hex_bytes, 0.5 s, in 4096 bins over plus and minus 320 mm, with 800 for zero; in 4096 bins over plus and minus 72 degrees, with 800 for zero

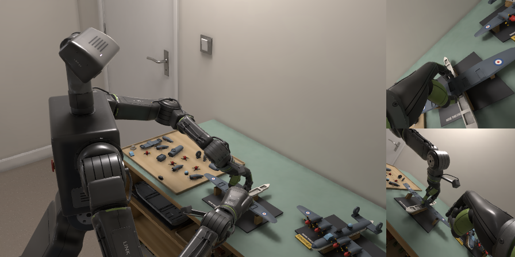R 143 810 1083, 28 76 58, 36 -65 67, 0, tips 21 44 80, 18 47 124, 6 44 74, -10 40 66, -22 38 59. L 171 895 1280, -1 100 1, -79 0 -61, 45, tips 14 -16 124, 23 -77 125, 6 -77 125, -10 -43 56, -22 -41 51. Base. Camera 969, 0 45 89, 100 -1 0

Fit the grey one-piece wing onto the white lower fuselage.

800800800800800800FFF8008008008008008008008008008008008008008008007FD80481480C8037F2AEA800800800800800800800800800800800800800800800800800800
